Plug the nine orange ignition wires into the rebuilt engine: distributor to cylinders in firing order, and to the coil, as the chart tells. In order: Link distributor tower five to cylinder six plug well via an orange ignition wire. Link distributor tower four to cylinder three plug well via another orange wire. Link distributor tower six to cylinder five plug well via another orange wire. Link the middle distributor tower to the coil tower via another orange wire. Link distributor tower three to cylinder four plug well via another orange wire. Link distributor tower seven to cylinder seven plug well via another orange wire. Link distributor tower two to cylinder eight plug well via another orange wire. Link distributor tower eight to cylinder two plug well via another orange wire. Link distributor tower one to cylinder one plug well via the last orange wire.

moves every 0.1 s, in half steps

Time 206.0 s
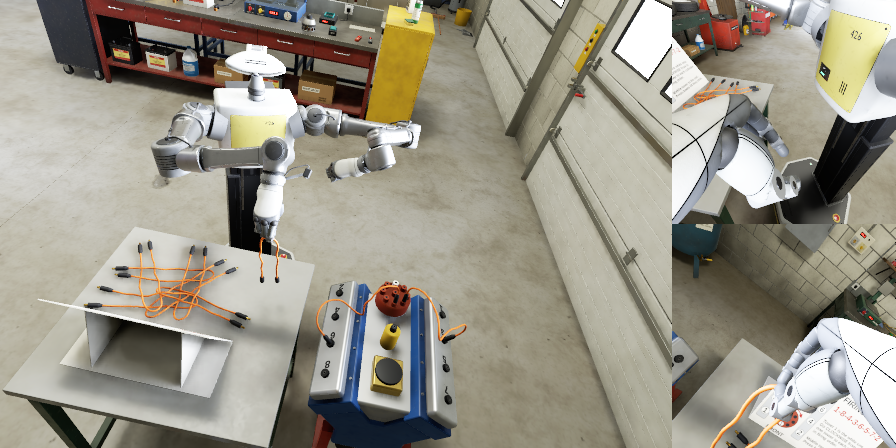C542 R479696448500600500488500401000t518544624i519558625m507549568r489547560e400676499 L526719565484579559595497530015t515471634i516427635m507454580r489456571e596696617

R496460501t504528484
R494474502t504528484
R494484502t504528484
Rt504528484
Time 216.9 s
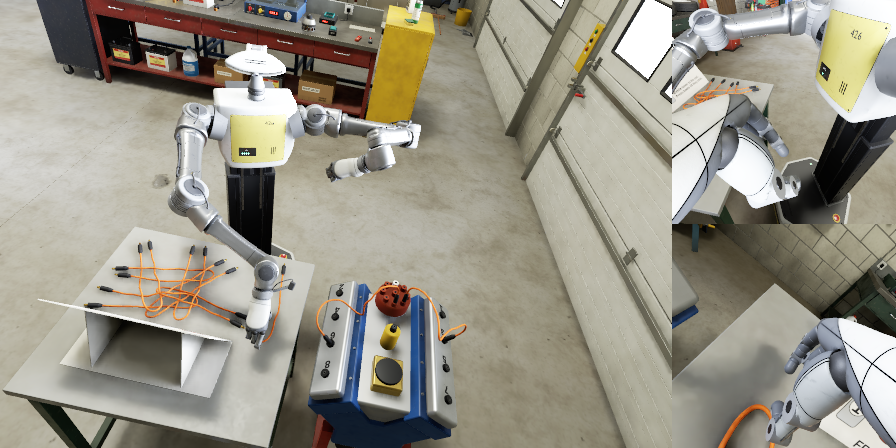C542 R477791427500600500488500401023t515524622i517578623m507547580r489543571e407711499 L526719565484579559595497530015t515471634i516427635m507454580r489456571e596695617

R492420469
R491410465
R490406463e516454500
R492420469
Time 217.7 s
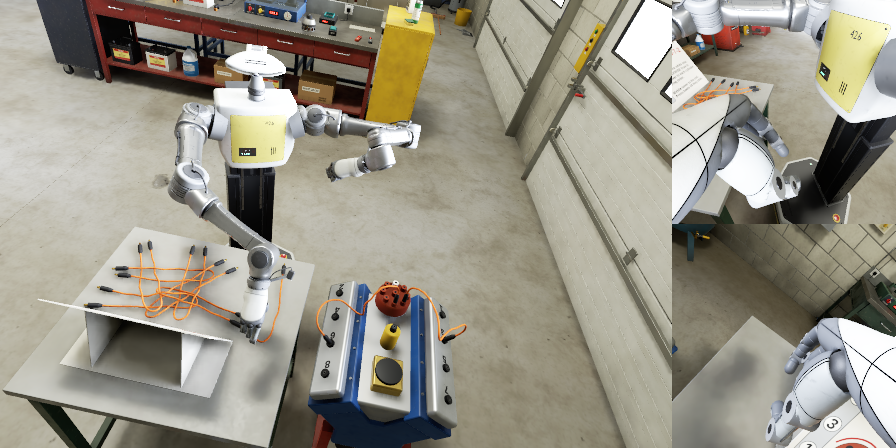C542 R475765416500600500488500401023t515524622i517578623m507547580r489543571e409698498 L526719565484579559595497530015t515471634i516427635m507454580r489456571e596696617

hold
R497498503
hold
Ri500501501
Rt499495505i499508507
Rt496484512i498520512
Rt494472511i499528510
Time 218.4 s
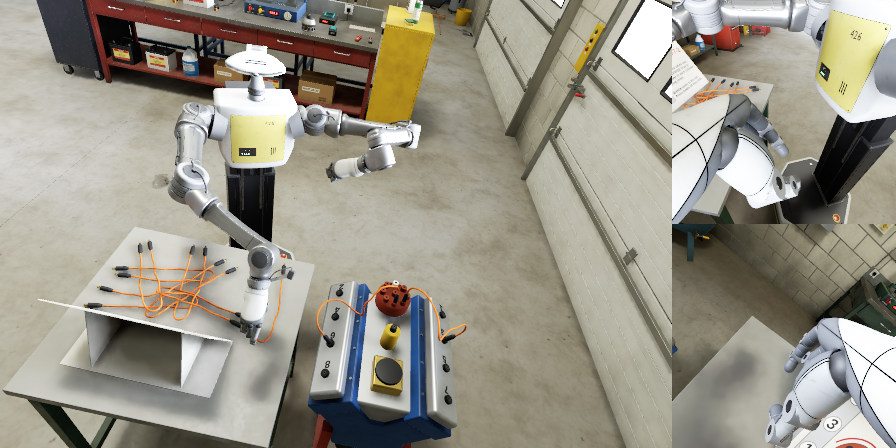C542 R475765416500600500488500401033t514518628i516588631m507547580r489543571e409698498 L526719565484579559595497530015t515471634i516427635m507454580r489456571e596696617

Rt495472505i501522504
Ri501513498
hold
Ri500503499
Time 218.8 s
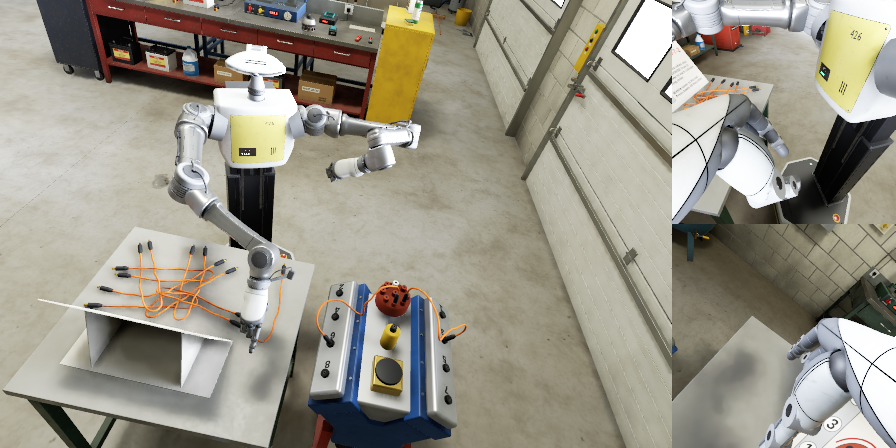C542 R475765416500600500488500401072t509491633i516611634m507547580r489543571e409698498 L526719565484579559595497530015t515471634i516427635m507454580r489456571e596696617

hold
hold
R497496503500498500500t500502501i500497501 L498498501
R500488508502494499500t501505500i500492501 L503498495496500499500
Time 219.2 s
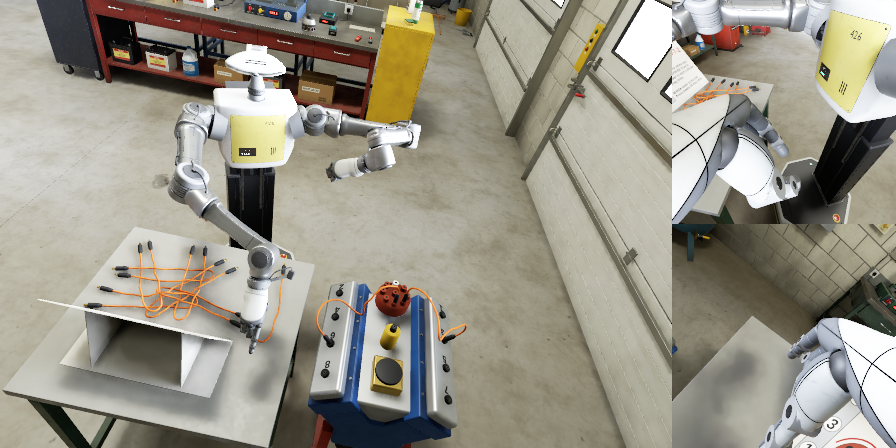C542 R475765416500600500488500401073t509490633i516612634m507547580r489543571e409698498 L526719565484579559595497530015t515471634i516427635m507454580r489456571e596696617

R504478514502488499500t501508500i500489501 L512498489491500498500
R508460523501478498500t501510500i500488500 L523496477483500496500
R509446529501470498500i500489500 L533496469474498496500
R513438534503464497500i500490500 L539494461470498495500
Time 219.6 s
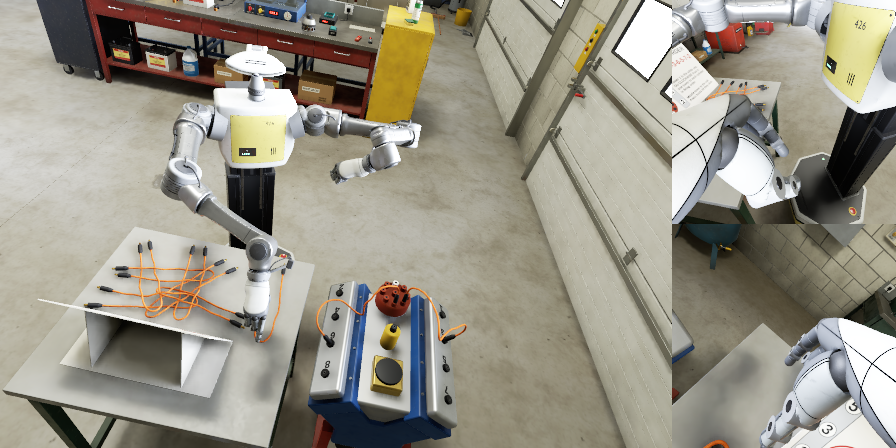C542 R477758420501600501503501400054t510502635i516597635m507547580r489543571e403693497 L531719560485585550595498531015t515471634i516427635m507454580r489456571e596695618

R515436535504462499500t500502498i500490500e473460501 L543496460469500492500
R517436535505462497500t501505500i500489500e478460502 L545496457468500490500
R517434535505462497500t501508500i500489500 L544496455468500490500
R515436535505462497500t502510500i500489500 L542496456470500489500
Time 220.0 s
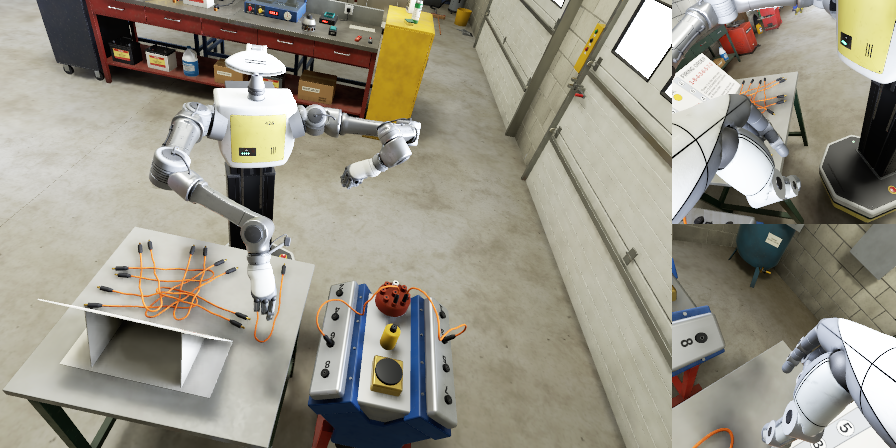C542 R481746427501600504529503404043t511506634i516584635m507547580r489543571e396684497 L542719550490595530595500532015t515471634i516427635m507454580r489456571e596695620

R515434535503460497500t502511500i500489500 L540498456470500487500
R515438535504462499500t502511500i500495500 L539498459470500487500
R516440537506462498500t502510500i500495500 L536498464472502489500
R519444543505462497500t501508500 L528498474481502490500
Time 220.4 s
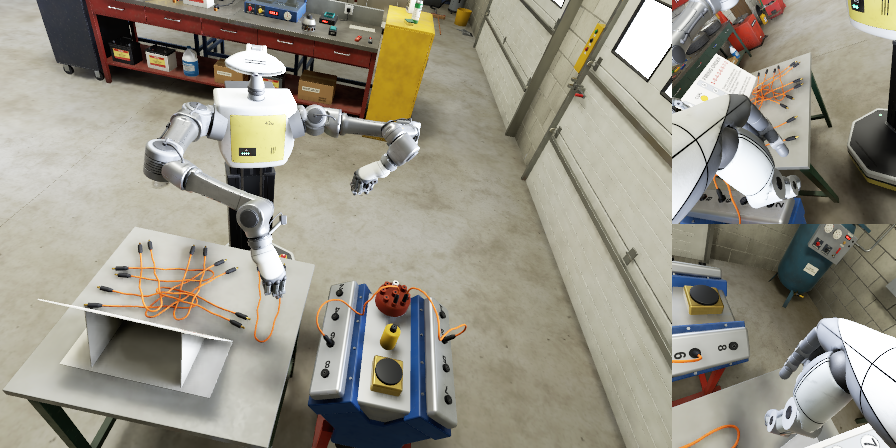C542 R485733434501600506554505416025t513519634i516575635m507547580r489543571e393679498 L551719540498599510595498532015t515471634i516427635m507454580r489456571e596695620

R522454546503462497500t501508500 L516498483488500493500
R523466550503462497500t500502500i501495499e505486503 L506496492493500496500
R527476555506462498500t501513498i502484496m500500498r500500498
R530482560506462498500t500500501i500501500m500500501r500500501
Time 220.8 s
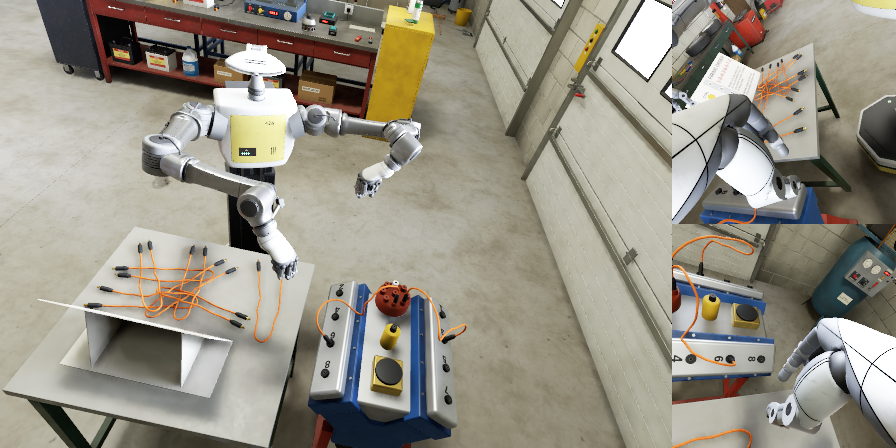C542 R490726444500600509575506434014t515527634i517568634m507547580r489543571e392675499 L554719538501600504595497532015t515471634i516427635m507454580r489456571e596695620

R533488564505462497500t500500501i499504501m500500501r500500501
R533492564503462497500t499498501i498509502m500500501
R532492566503462497500 L496498501
R532492566504462499500
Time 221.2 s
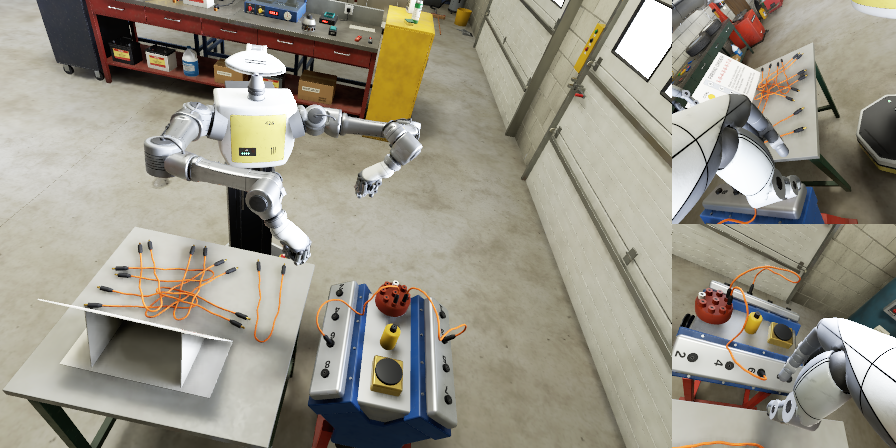C542 R498724457499599511590506458015t515528634i516572635m507547581r489543571e394676498 L554719538502600504595497532015t515471634i516427635m507454580r489456571e596695620

R533490564506464498500i500501500
R533492564505462497500
R534492566505462497500
R531492564504462499500e542510502
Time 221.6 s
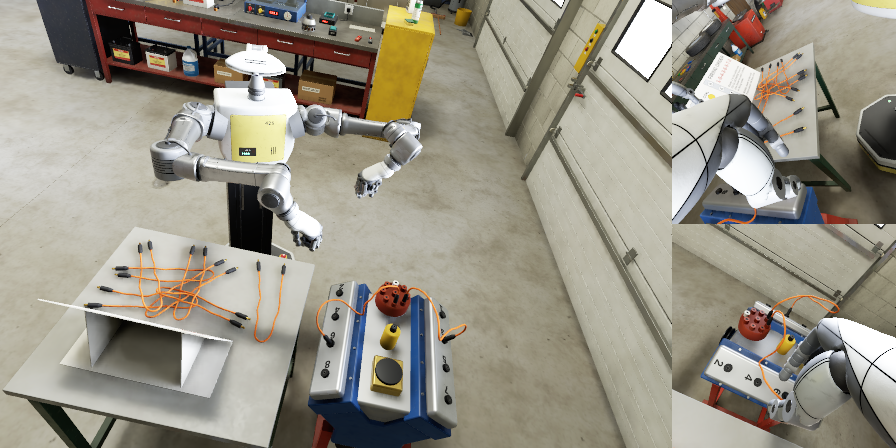C542 R505722471497599513599505484015t515529634i516572635m507547580r489543571e399679498 L554719538502600504595497532015t515471634i516427635m507454580r489456571e596695620

R534490566504462499500e545506505
R533490564503462497500e547510504
R534490566503464497500e549510506
R531492564504464499500
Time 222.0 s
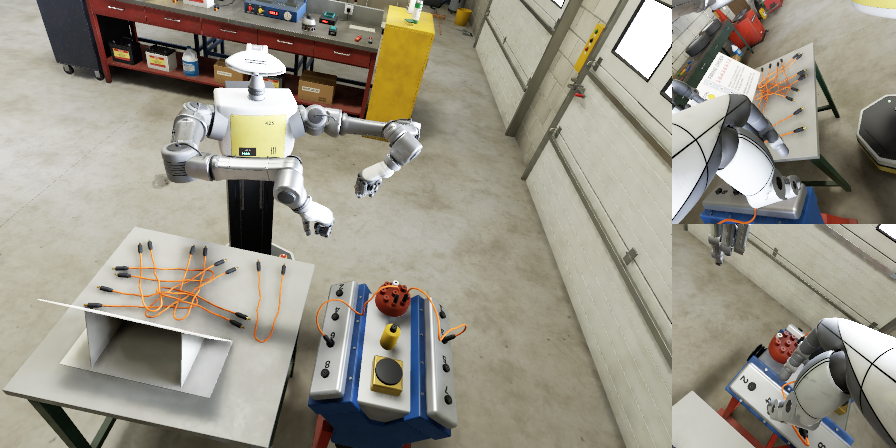C542 R512721484495599514599504511015t515529634i516572635m507547580r489543571e407680499 L554719538502600504595497532015t515471634i516427635m507454580r489456571e596695620

R531492564504462499500
R533490564506462498500
R530490560503466497500
R522492546503474497500
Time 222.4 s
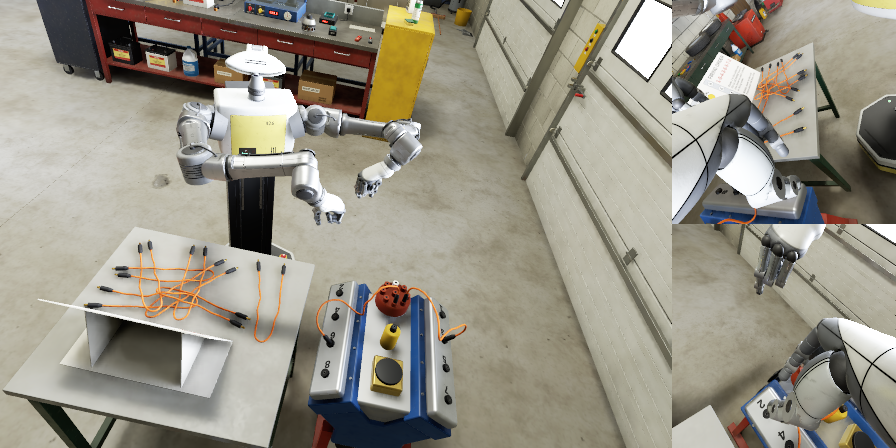C542 R519719497492599515593502537015t515529634i516572635m507547580r489543571e417682502 L554719538502600504595497532015t515471634i516427635m507454580r489456571e596695620

R512494530502482499500
R502498516
R498498507
hold
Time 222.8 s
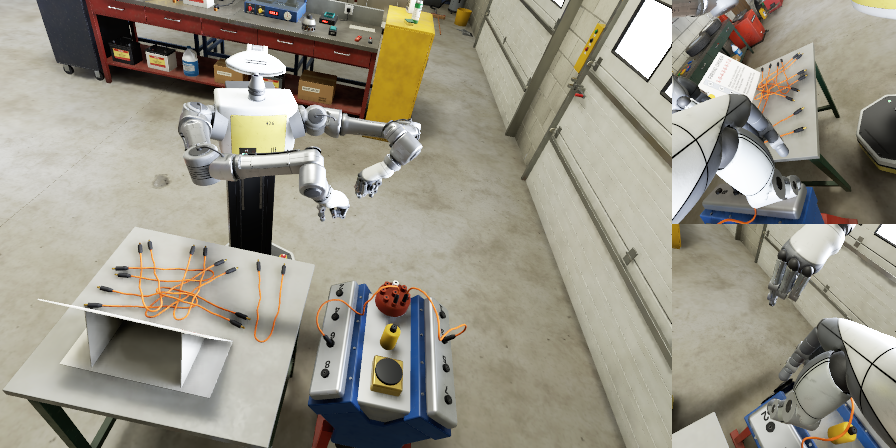C542 R521719501491598515589502545015t515529634i516572635m507547580r489543571e421682503 L554719538502600504595497532015t515471634i516427635m507454580r489456571e596695620

hold
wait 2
L499498502
L499498502
hold
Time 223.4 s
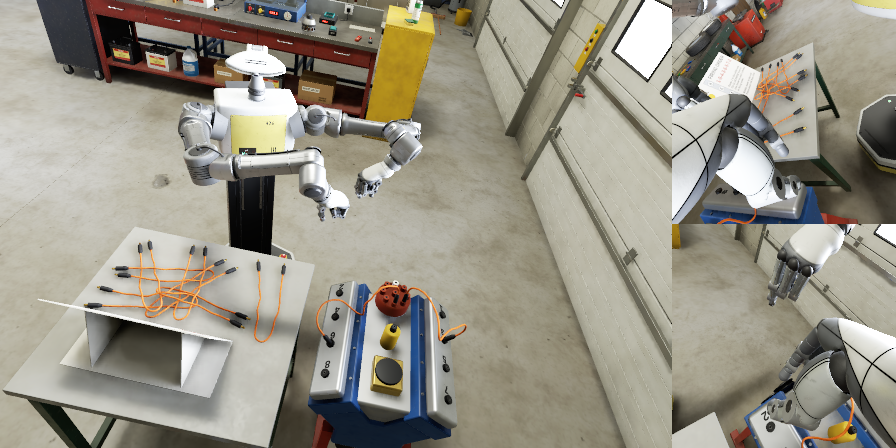C542 R521719501491598515590502544015t515529634i516572635m507547580r489543571e421682503 L554719538502600504595497532015t515471634i516427635m507454580r489456571e596695620

hold
B499502496
B497508485
B494517469
L499498504 B491525453
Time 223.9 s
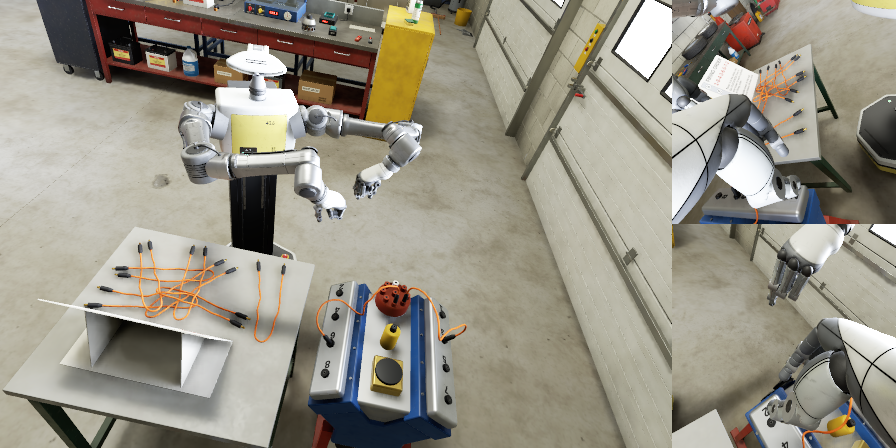C542 R517719499492598515591502540015t515529634i516572635m507547580r489543571e418682506 L552719535502600504596497528015t515471634i516427635m507454580r489456571e598695616

B488532441
B487537433
B487539428
B487538428
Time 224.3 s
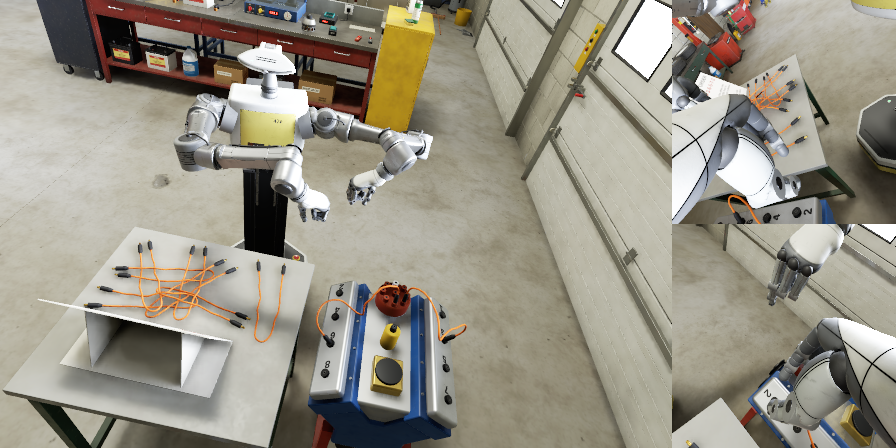C542 R505719496494598516597502523015t515529634i516572635m507547580r489543571e408682520 L546719524502600504600497509015t515471634i516427635m507454580r489456571e605695595

R496500499 B488536432
B489531442
B491524454
B494516470
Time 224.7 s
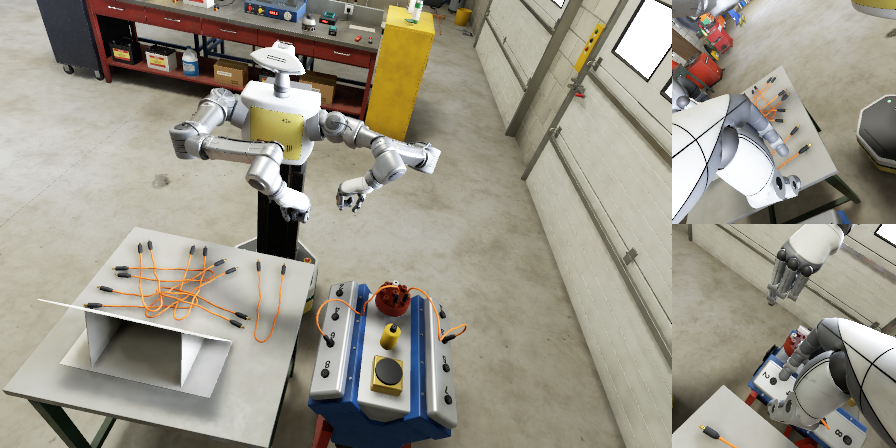C542 R492719494497598517600502506015t515529634i516572635m507547580r489543571e400682535 L537719515503600504600497492015t515471634i516427635m507454580r489456571e607695575

B497507487
hold
hold
hold
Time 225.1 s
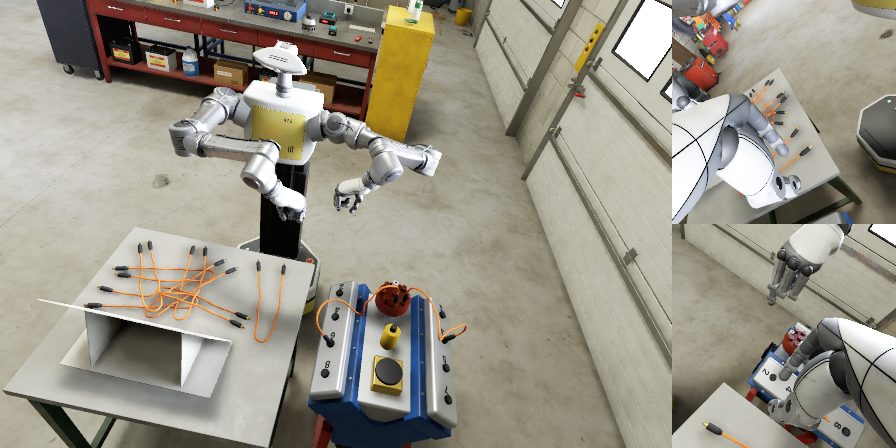C542 R490719494498598517600502504015t515529634i516572635m507547580r489543571e399682537 L535719514503600503599497490015t515471634i516427635m507454580r489456571e607695572

hold
hold
R499512504
R497530503
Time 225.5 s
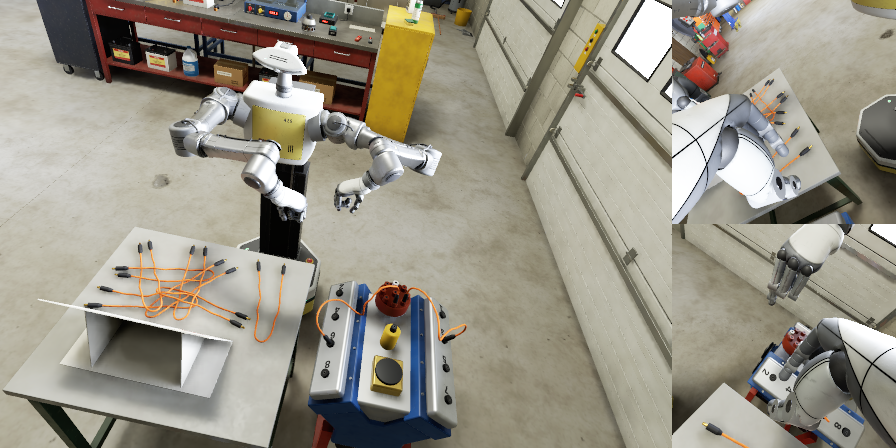C542 R490720495498598517600502504015t515529634i516572635m507547580r489543571e399683537 L536719514503600503599497490015t515471634i516427635m507454580r489456571e607695572

R496556501
R496578499
R498592501e501556496
R500596500e502556499
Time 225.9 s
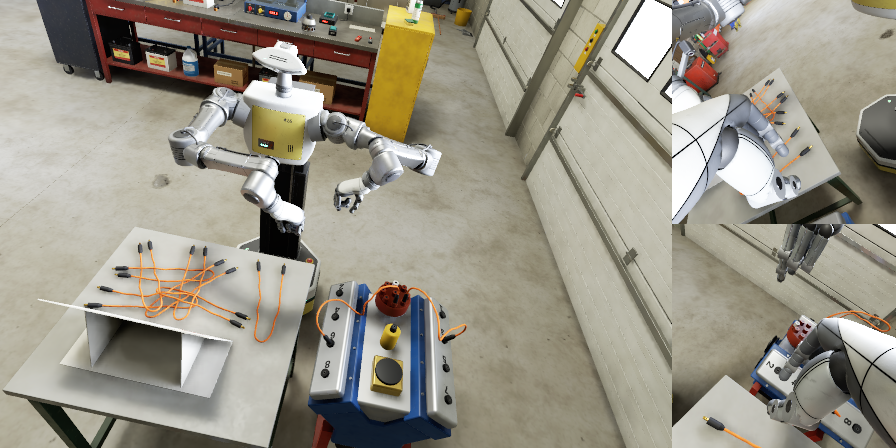C542 R490735494498598518600502504015t515529634i516572635m507547580r489543571e398692536 L535719514503600503599497490015t515471634i516427635m507454580r489456571e607695572

R498598501e504554499
R498600501e508556500
R498598501
R498598501
